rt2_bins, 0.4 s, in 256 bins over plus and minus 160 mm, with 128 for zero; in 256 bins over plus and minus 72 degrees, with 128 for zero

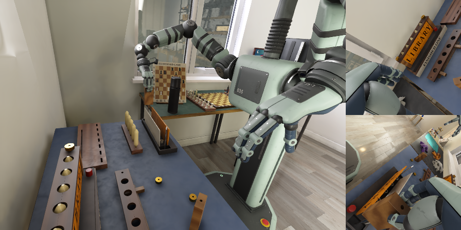R 452 -336 202, -3 0 -100, 2 100 0, 18, tips 13 25 105, 17 56 106, 3 55 106, -8 33 56. L 474 355 310, 1 0 -100, -97 26 -1, 81, tips 13 10 103, 18 -89 104, 3 -89 105, -11 -90 102. Base. Camera 729 503 463, -42 -81 -41, -90 42 10

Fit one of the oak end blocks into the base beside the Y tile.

0 128 128 107 128 128 129 245 128 128 128 128 128 128 128 128 128 128 128 128 128 128 128 128 128 128 0 128 128 128 128 128 128 128 128 128 128 128 128 128 128 128
